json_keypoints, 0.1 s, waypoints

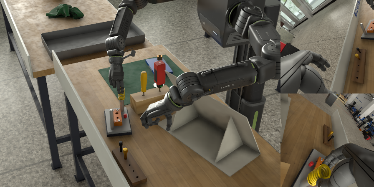R 522 -29 137, -3 4 -100, 29 96 3, 26, tips 13 19 105, 20 58 106, 6 57 106, -9 34 51, -18 34 46. L 524 447 295, -1 0 -100, -83 56 0, 56, tips 12 -5 105, 20 -74 106, 5 -74 106, -8 -34 56, -18 -33 50. Base. Camera 873 1370 1093, -25 -79 -56, -95 31 -1
{"right": {"points": [526.2, -34.1, 257.2, 515.7, -51.2, 136.6, 528.9, -7.3, 138.0], "thumb": [12.9, 18.9, 104.8], "index": [19.9, 57.7, 105.8], "middle": [5.6, 57.1, 105.5], "ring": [-8.6, 34.4, 50.8], "little": [-18.4, 34.0, 45.9]}, "left": {"points": [524.7, 447.4, 415.1, 492.4, 468.7, 295.3, 555.6, 425.8, 294.9], "thumb": [12.5, -4.8, 104.7], "index": [20.3, -74.0, 105.7], "middle": [5.4, -73.7, 105.8], "ring": [-8.1, -33.8, 55.5], "little": [-17.8, -33.1, 50.0]}, "base": [0.0, 0.0, 0.000]}

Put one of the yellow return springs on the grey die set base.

{"right": {"points": [525.4, -34.3, 221.6, 517.2, -44.5, 101.3, 526.1, -14.5, 102.2], "thumb": [12.8, 24.9, 103.8], "index": [19.3, 53.9, 104.6], "middle": [5.5, 54.4, 104.7], "ring": [-8.6, 34.6, 50.7], "little": [-17.3, 33.0, 46.6]}, "left": {"points": [524.8, 447.5, 415.0, 492.5, 469.3, 295.2, 555.6, 425.8, 294.8], "thumb": [12.2, -4.4, 104.7], "index": [20.3, -74.2, 105.7], "middle": [5.4, -74.3, 105.9], "ring": [-8.1, -33.8, 54.9], "little": [-17.4, -33.3, 50.0]}, "base": [0.5, -0.1, 0.000]}
